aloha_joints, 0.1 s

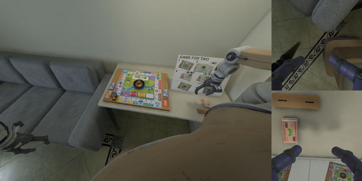R joints 81 95 -102 78 -69 5 22, 196 -664 106, 1 0 -100, 62 79 0, 54, tips 0 -36 146, 0 35 147. L joints 98 45 -121 98 -64 1 -128, 383 348 107, 0 0 -100, 1 -100 0, 43, tips 0 30 146, 0 -30 147. Torso joints 533. Base. Camera 85 -39 637, 55 -31 -78, -49 -87 0
[1.706, 0.788, -2.104, 1.710, -1.116, 0.026, -2.228, 0.34, 0.000, 0.030, 0.146, 0.000, -0.030, 0.147, 1.422, 1.660, -1.782, 1.368, -1.198, 0.089, 0.386, 0.43, 0.000, -0.036, 0.146, 0.000, 0.035, 0.147, 0.533, 0.000, 0.000, 0.000]

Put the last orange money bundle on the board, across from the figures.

[1.706, 0.787, -2.104, 1.709, -1.116, 0.026, -2.229, 0.35, 0.000, 0.030, 0.146, 0.000, -0.030, 0.147, 1.366, 1.690, -1.818, 1.215, -1.131, 0.185, 0.225, 0.43, 0.000, -0.036, 0.146, 0.000, 0.035, 0.147, 0.533, 0.000, 0.000, 0.000]
